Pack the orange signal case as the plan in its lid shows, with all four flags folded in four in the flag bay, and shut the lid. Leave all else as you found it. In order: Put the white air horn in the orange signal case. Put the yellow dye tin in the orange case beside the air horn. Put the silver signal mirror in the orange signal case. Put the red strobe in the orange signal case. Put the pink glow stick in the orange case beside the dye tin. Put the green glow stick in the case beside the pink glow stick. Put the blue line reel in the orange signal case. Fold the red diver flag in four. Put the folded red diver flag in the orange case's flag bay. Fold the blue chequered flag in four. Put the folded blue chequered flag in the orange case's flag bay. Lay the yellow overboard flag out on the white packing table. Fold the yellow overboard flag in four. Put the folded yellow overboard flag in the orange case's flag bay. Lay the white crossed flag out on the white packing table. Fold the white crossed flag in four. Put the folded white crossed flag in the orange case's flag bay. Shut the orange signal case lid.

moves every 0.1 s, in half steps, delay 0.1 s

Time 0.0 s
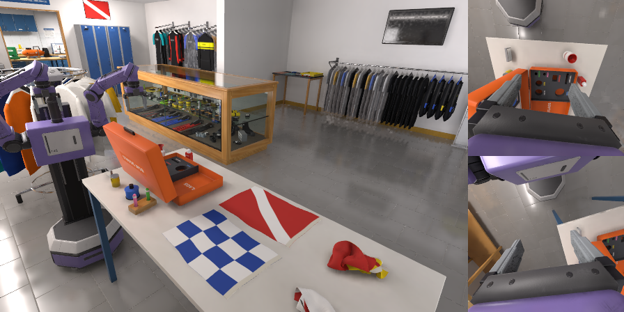C524 R252595601500600500579500561094e181580581 L358598635500600500579500561094e286580658

hold
E499510
E497536
E494570
E491599
E489612
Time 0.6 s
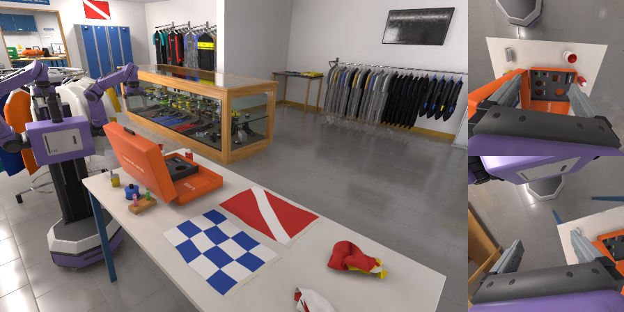C524 R252595601500600500579500561094e181580581 L358598635500600500579500561094e286580658

E490603
E493574
hold
hold
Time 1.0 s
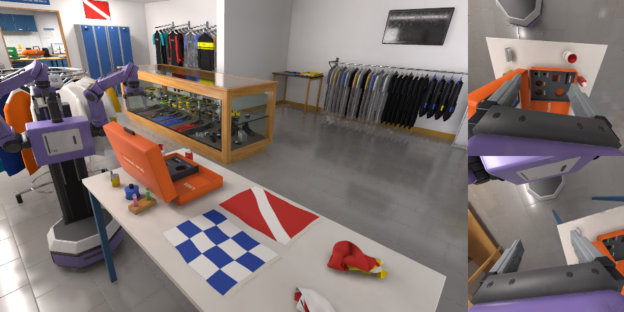C524 R252595601500600500579500561094e181580581 L358598635500600500579500561094e286580658

hold
hold
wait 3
R500496500
R500488500e500488500 L500502500e493490492
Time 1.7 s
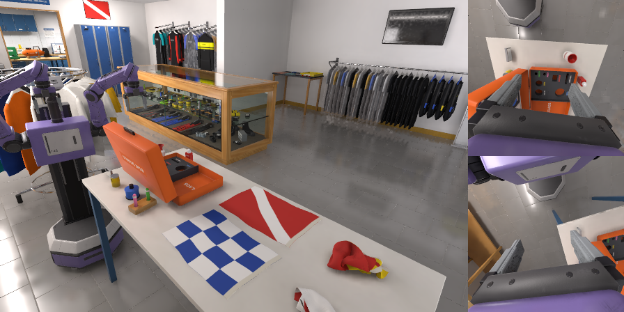C524 R252595601500600500579500561094e181580581 L358598635500600500579500561094e286580658

R500478500e500478500 Le485482486
R500466500e499466498 Le478470478
R500460500e499458498 Le477464477
R500454500e499454498 Le477462474
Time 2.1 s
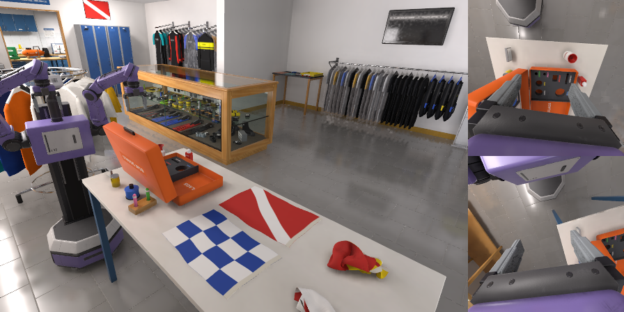C524 R252592601500600500579500561094e181577581 L358598634500600500579500561094e285577657

R500456500e499456498 Le479464477
R500460500e499462498 L500498500e483468480
R500470500e499472498 Le489476486
hold
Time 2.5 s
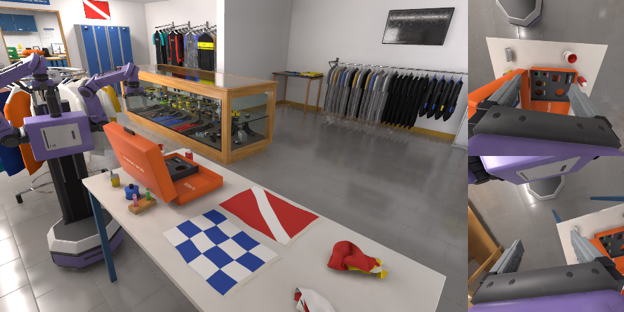C524 R252585601500600500579500561094e181570581 L358598635500600500579500561094e281572653

hold
hold
hold
E500498
E504481
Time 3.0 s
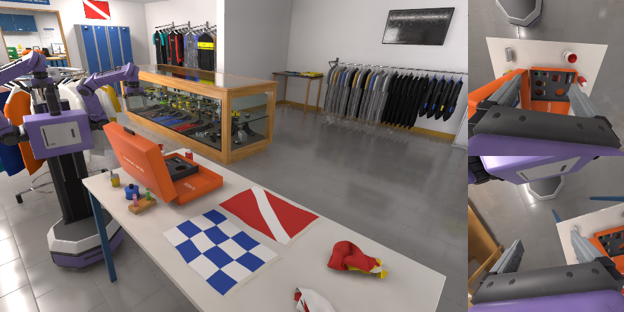C524 R252583601500600500579500561094e181568581 L358598634500600500579500561094e281570652

E511453
E518424
E521409
E519417
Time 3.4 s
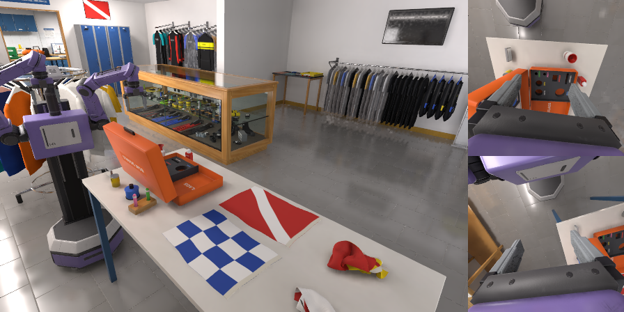C524 R252583601500600500579500561094e181568581 L358598634500600500579500561094e281570652

E513445
hold
hold
hold
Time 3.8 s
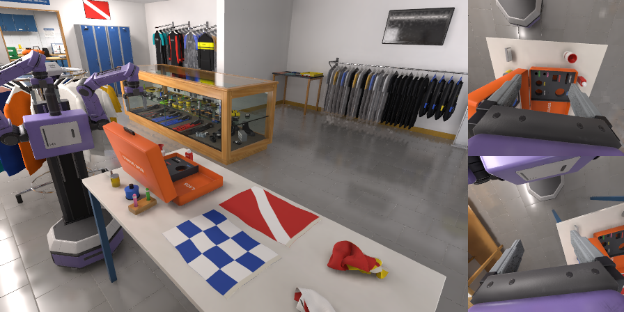C524 R252583601500600500579500561094e181568581 L358598634500600500579500561094e281570652

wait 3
L504502505497502499500
L510504506495506498500
L520508515489510496500
L531512519485516496500
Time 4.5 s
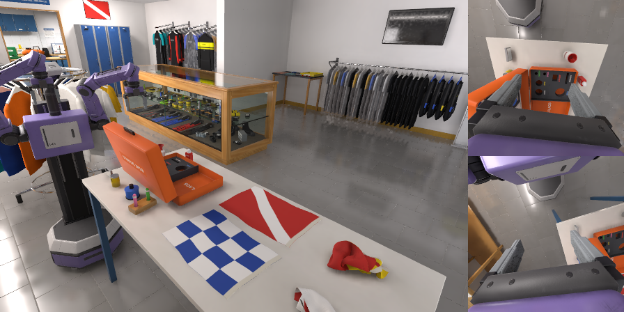C524 R252583601500600500579500561094e181568581 L358598635500600499580500560094e281570653

L541516525480522494500
L549520530475526494500
L553520532472528493500e529492524
L556520533472528491500e535492528
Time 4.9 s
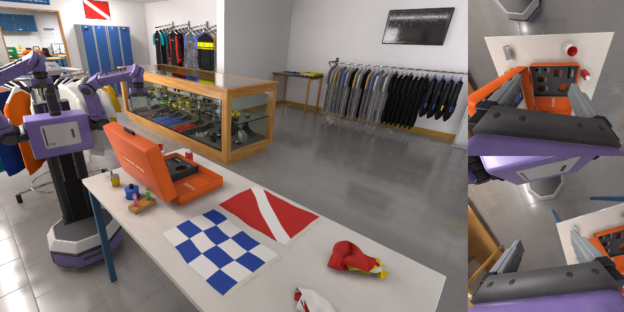C524 R252583601500600500579500561094e181568581 L364600638502599489585504552094e283569655

L555520532472530491500e539494530
L553522532472530491500e541494536
L553522532470530492500e547496542
L554520534470528492500
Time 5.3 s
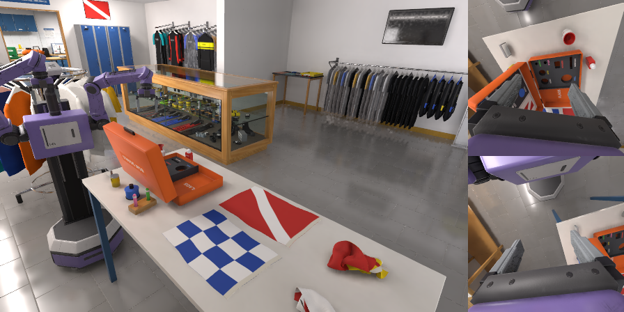C524 R252583601500600500579500561094e181568581 L372603643502597474593508537094e289568660

L554520534470528492500
L554518534472528491500
L552520535472530491500
L552518535472528491500
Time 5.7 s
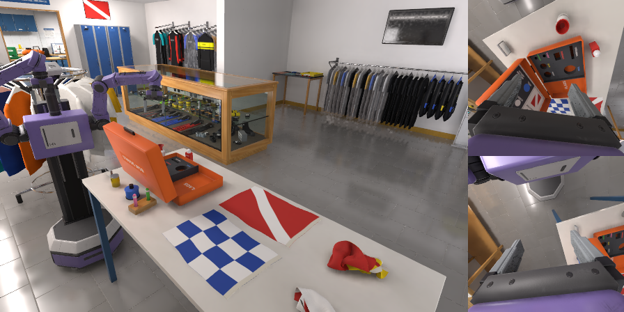C524 R252583601500600500579500561094e181568581 L381606648500591458597509520094e297568667

L552520535472528491500
L551518533470528492500e567524561
L551518533470530492500
L551518533472530491500
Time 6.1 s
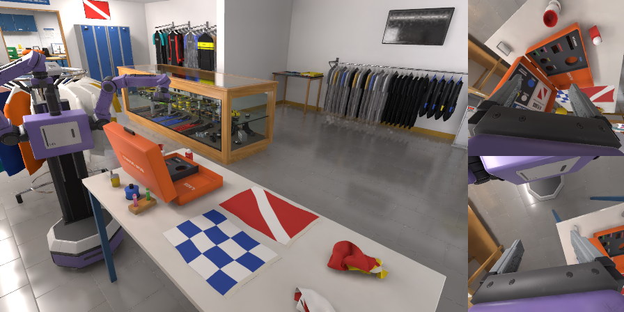C524 R252583601500600500579500561094e181568581 L389609653496584445600507504094e307570677

L549518532473526490500
L541516529476522491500
L532512525480518494500
L521506517
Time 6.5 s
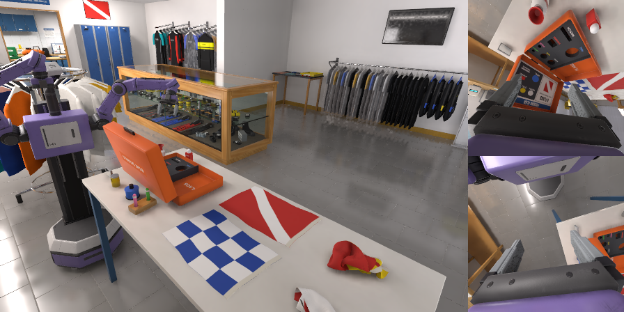C524 R252583601500600500579500561094e181568581 L397612658490575435599502488094e318576687

L513504509493508499500
hold
hold
hold
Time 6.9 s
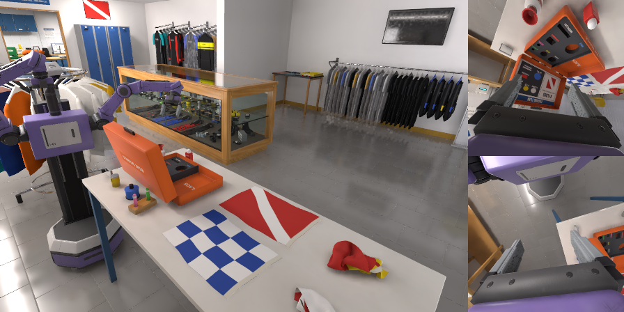C524 R252583601500600500579500561094e181568581 L400613660487571431598500482094e323580691

hold
L496506500502498499500
L493514499504494500497
L485530501507488501500
L479544501512482501497e463468454
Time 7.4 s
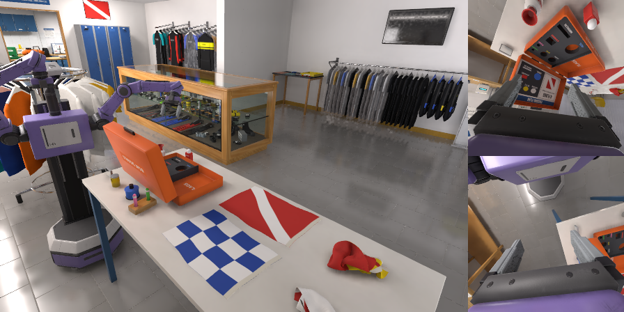C524 R252583601500600500579500561094e181568581 L399614660488571431599500483092e322579690

L470558503517476503500e455466437
L467570505521472503497e451468424
L463576506523470502500e450474418
L461580507523468502497
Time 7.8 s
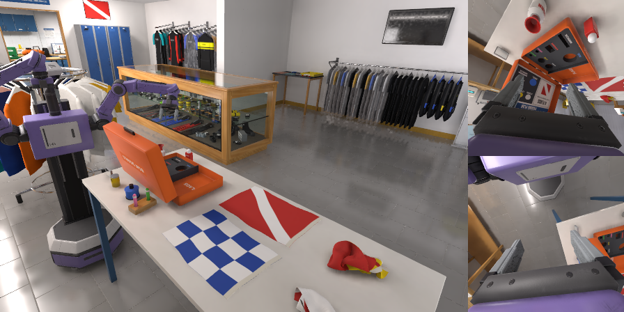C524 R252583601500600500579500561094e181568581 L396622660494576435600502494086e316574683

L461580507523468502500
L461580507524468504500
L461580507524468504500
L460580508526470503495e464512415
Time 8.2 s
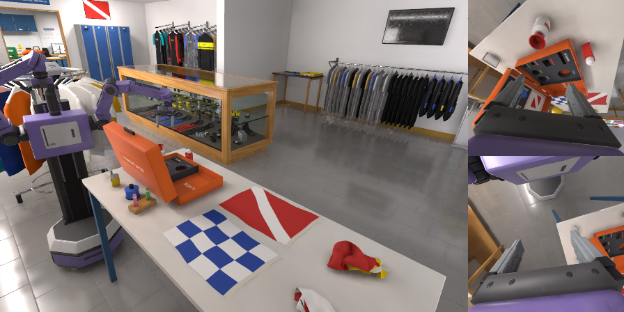C524 R252583601500600500579500561094e181568581 L390634661504583445599503511083e308572670

L460580508526468503500e466518414
L460578508524470504500e467522416
L463574506522470505500
L468564506520474504497
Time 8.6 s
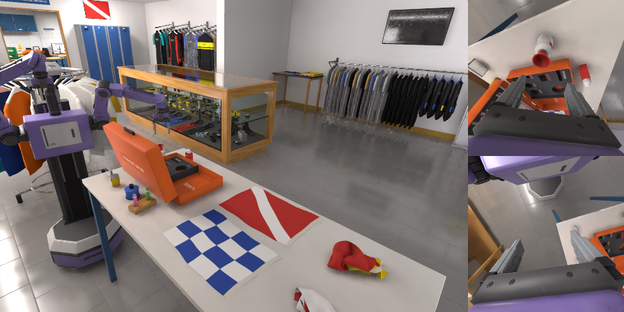C524 R252583601500600500579500561094e181568581 L384647662511590457596502528078e302574658

L474550506514480502500
L482536504512486501500
L487522502
R498500501 L494510501
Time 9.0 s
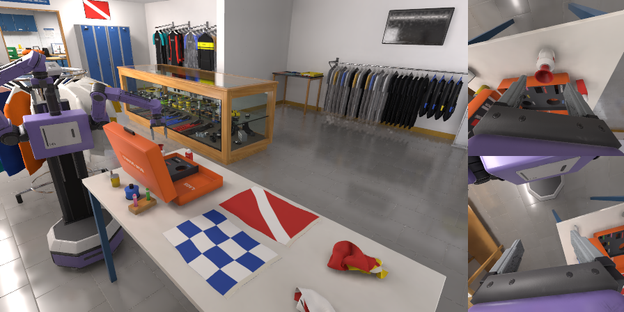C524 R252583601500600500579500561094e181568581 L379655663514593467592500540075e299577650

hold
hold
hold
L501510497
L502522495500500500497
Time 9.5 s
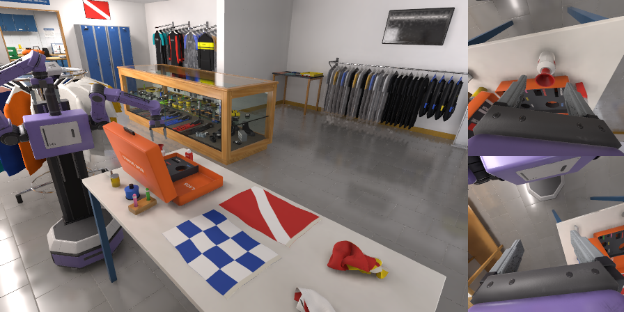C524 R252583601500600500579500561094e181568580 L379657663514594469591500541075e298577648

L503544492e516518488
L504564489
L505578487
L507584486
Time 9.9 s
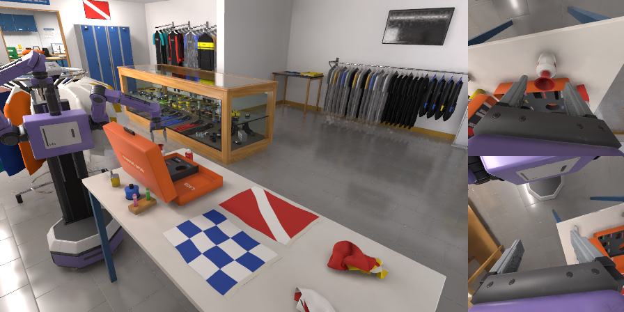C524 R252583601500600500579500561094e181568581 L379662662514594469591500541072e300579647

L507578486e533530486
L506570488
L504556489
L503544492
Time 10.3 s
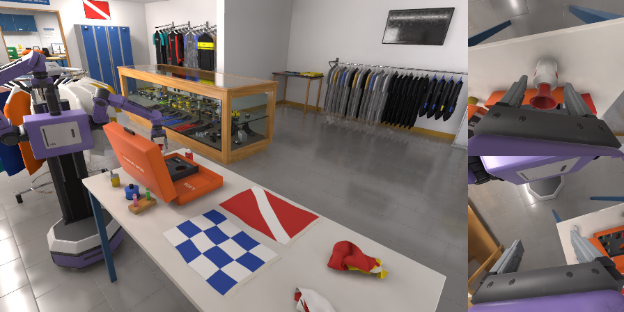C524 R252583601500600500579500561094e181568581 L380674660514594469591500541072e305583645

L501532493
L502522495
hold
hold
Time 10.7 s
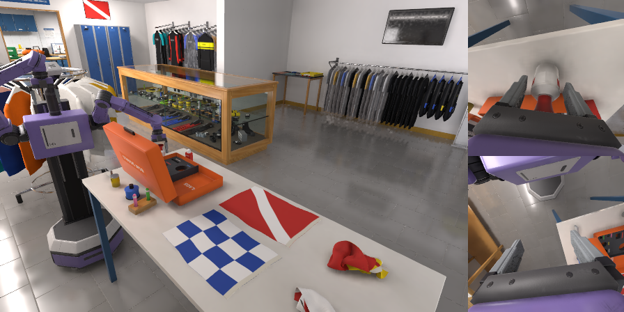C524 R252583601500600500579500561094e181568580 L380680659514594469591500541072e308586644

L500502500
hold
hold
L500500500500500500460
L500500500500500500460
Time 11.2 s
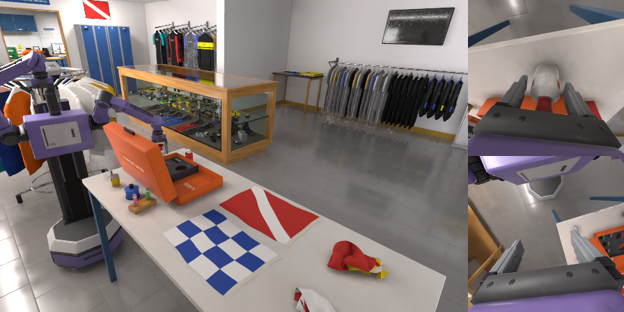C524 R252583601500600500579500561094e181568580 L381681659514594469591500541072e308586644

L500500500500500500460
L500500500500500500460
L500500500500500500490
L500500500500500500490
L500500500500500500490
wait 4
L500490500
L500476500
L500452500e479484501
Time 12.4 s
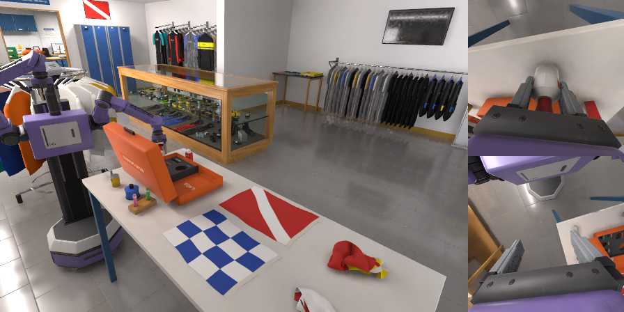C524 R252583601500600500579500561094e181568580 L381681659514594469591500541051e308586644

L500430500e470478503
L500410496e462472505
L500400491e460470508
L506406475500504500500e463474506
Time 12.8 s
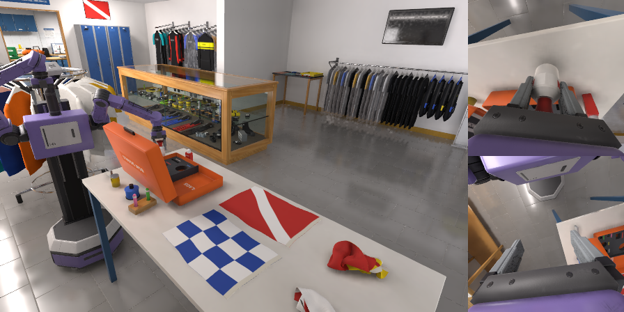C524 R252583601500600500579500561094e181568581 L381673659514594469591500541051e304583645

L509420458500506500500e471484500
L517446432500510500500
L522468410500512500500
L525486393500516500500
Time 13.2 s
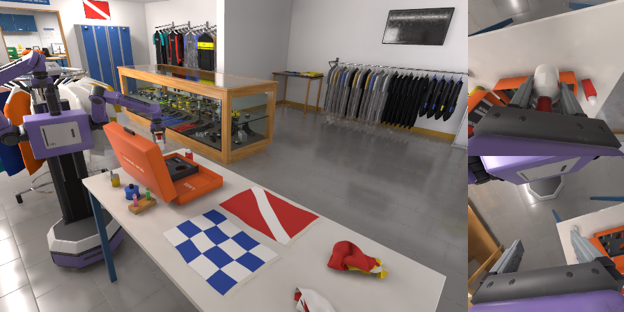C524 R252583601500600500579500561094e181568581 L382659654514594469592500539051e299580645

L527496385500518500500e508522480
L528500381498518501500e514528478
L529502378498518501500
L529502378497518499500
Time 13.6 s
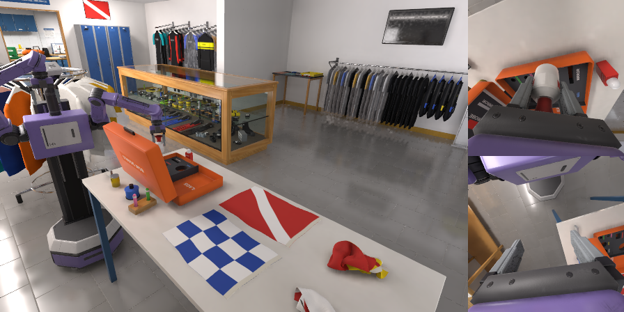C524 R252583601500600500579500561094e181568580 L386658637510594468595500531051e300583643

L529502378499518498500
L528502381499518498500e530536484
L528502381499518498500e535540486
L528502381497518499500e541546487
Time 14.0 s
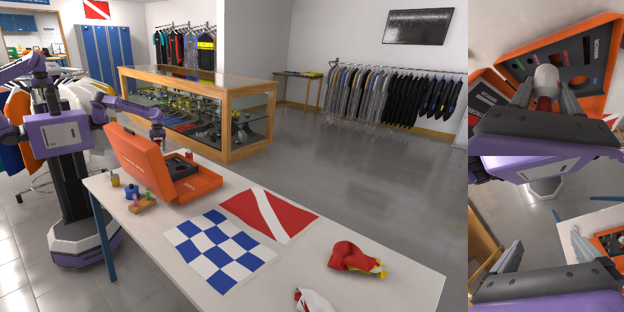C524 R252583601500600500579500561094e181568581 L390658618507594467598500522051e304588640

L528504381498516501500e547552491
L527506388498514501500
L524512396500512500500
L521520408499510498500
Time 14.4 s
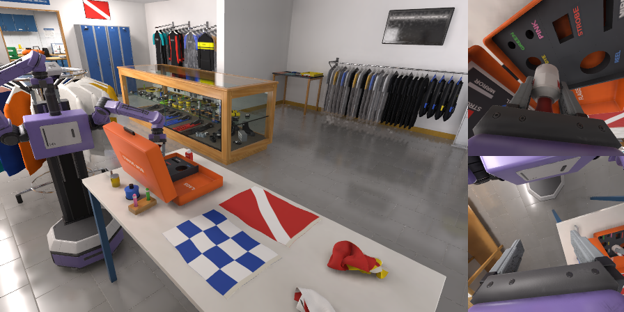C524 R252583601500600500579500561094e181568580 L394659599504594467599501513051e311595638

L518526421
L515534438
L513538452
L510540469
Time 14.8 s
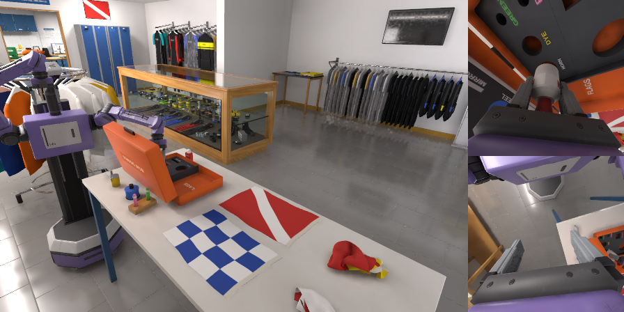C524 R252583601500600500579500561094e181568580 L396663586503594467600500508051e318604638

L506536480
L502528490
L500520496
hold
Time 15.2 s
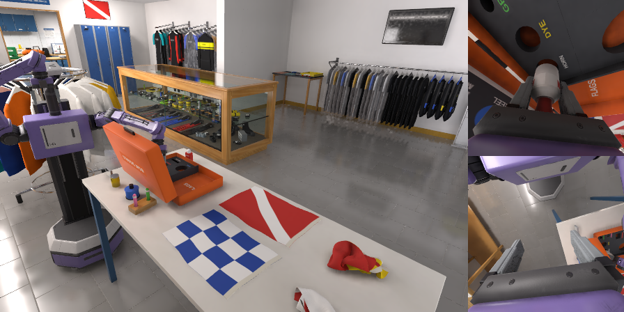C524 R252583601500600500579500561094e181568580 L397669582503594466600500508051e321610637

L500506500
hold
hold
hold
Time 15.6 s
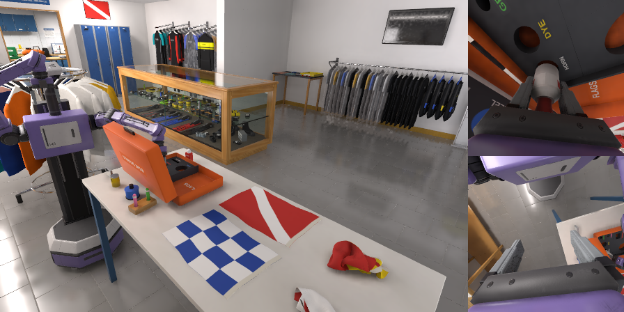C524 R252583601500600500579500561094e181568580 L397670582503594466600500508051e321611637

hold
L498500501
L498502501
L500506500
L500510500
L500516500
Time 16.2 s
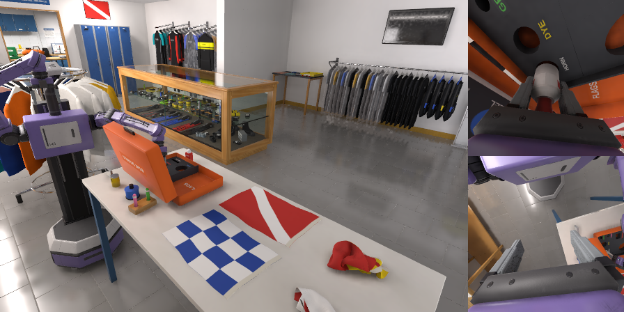C524 R252583601500600500579500561094e181568580 L397671582503594466600500509051e321611637

L500518500
L500520500
L500520500
L498520501
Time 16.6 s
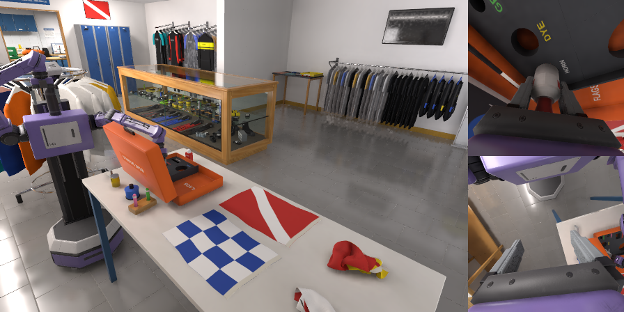C524 R252583601500600500579500561094e181568580 L397674582503594466600500508051e321612637

L498520501
L500520500
L500518500
L500514500
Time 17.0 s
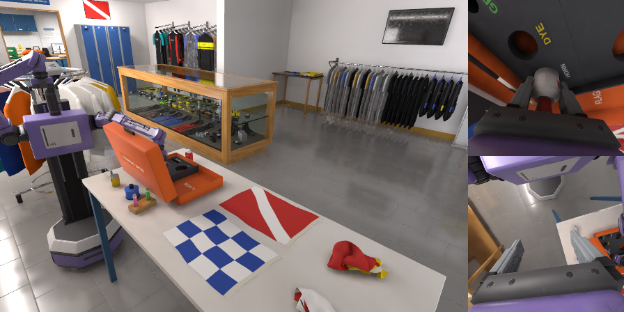C524 R252583601500600500579500561094e181568580 L397677582503594466600500508051e321613636

hold
L498504501
hold
hold
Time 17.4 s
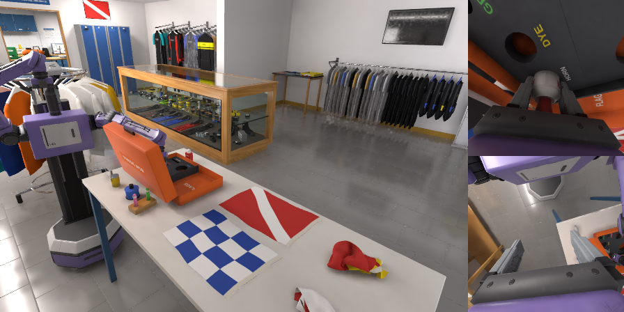C524 R252583601500600500579500561094e181568580 L397679582503594466600500508051e321614636

L500498500
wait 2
L500500500500500500515
Le498506496
hold
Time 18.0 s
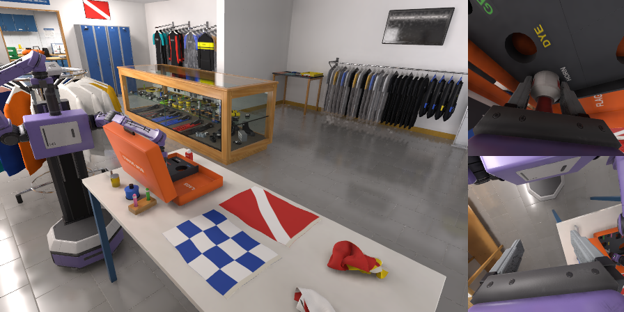C524 R252583601500600500579500561094e181568580 L397679582503594466600500508066e321614636

hold
hold
hold
hold
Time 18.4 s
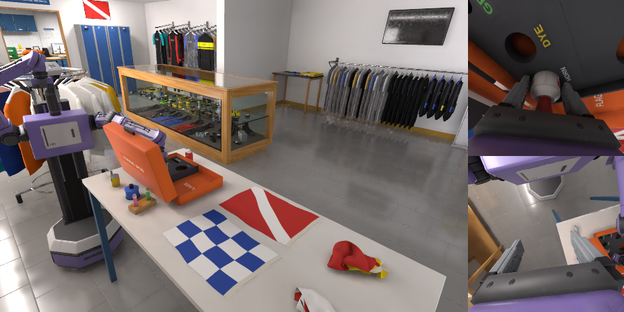C524 R252583601500600500579500561094e181568581 L397679582503594466600500508066e321614636

hold
Le509486514
Le516478525
Le523472534
Le524476537
Le524478537
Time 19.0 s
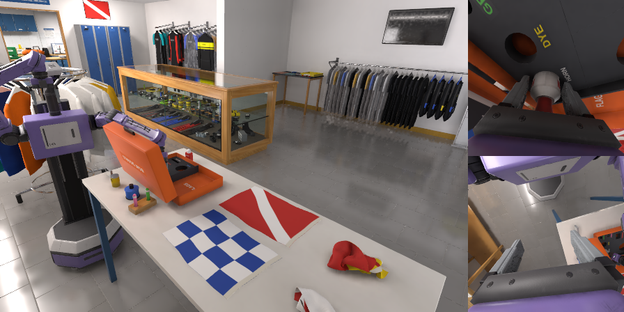C524 R252583601500600500579500561094e181568581 L397679582503594466600500509066e323612638

Le526482541
Le527488538
Le527492538
Le527496538
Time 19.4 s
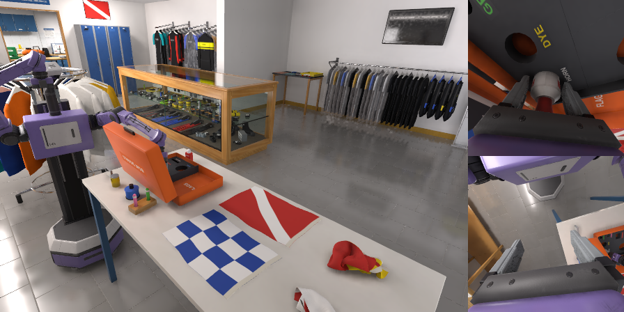C524 R252583601500600500579500561094e181568580 L397679582503594466600500509066e327609644

Le528500540
Le528504540
Le528508540
Le527512538
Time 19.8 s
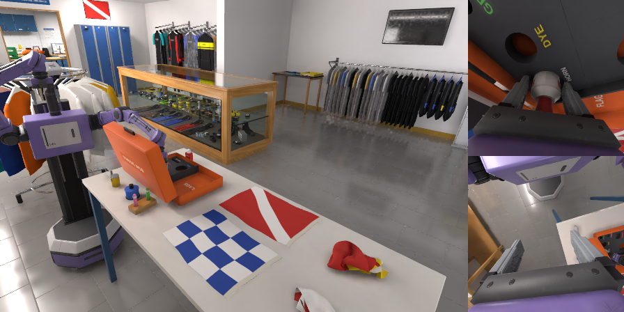C524 R252583601500600500579500561094e181568580 L397679582503594466600500508066e331609650

Le526516536
Le526520536
Le525524535
Le524526533
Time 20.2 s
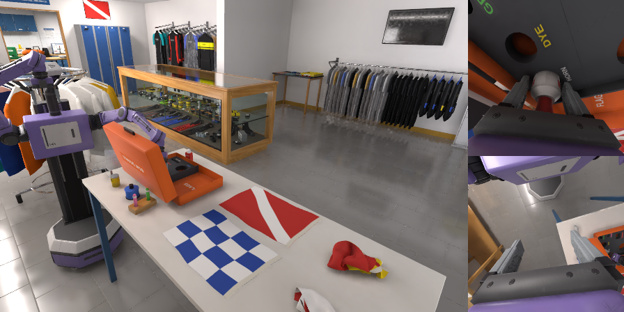C524 R252583601500600500579500561094e181568581 L397679582503594466600500508066e335611656

Le523530529
Le520532528
Le519536526
L501498502e517534523
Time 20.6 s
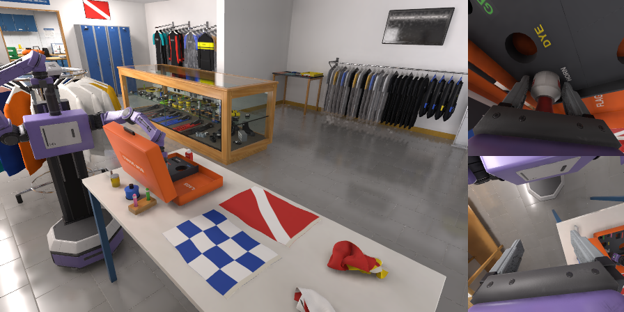C524 R252583601500600500579500561094e181568580 L397679582503594466600500508066e339615660

L501492502e510522517
L500484504
L499470507
L498454510
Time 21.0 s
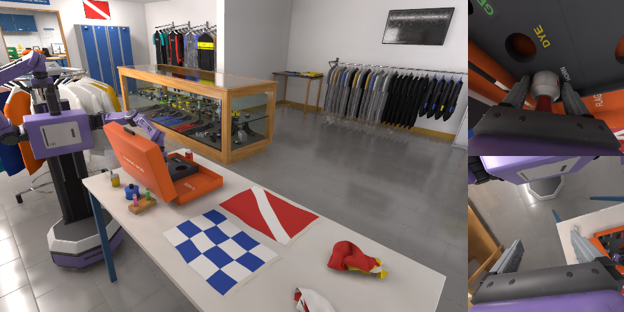C524 R252583601500600500579500561094e181568580 L398678582503594466600500508066e341619663

L497436512
L498422514
L498408514
L496404515
